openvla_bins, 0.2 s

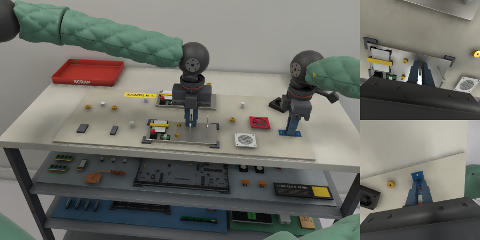R 338 29 910, 0 82 58, -12 57 -81, 11. L 34 6 916, -1 82 57, 99 6 -8, 10. Camera 569, 1 -82 -58

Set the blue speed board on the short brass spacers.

128 128 128 128 128 128 0 128 128 128 128 128 128 56
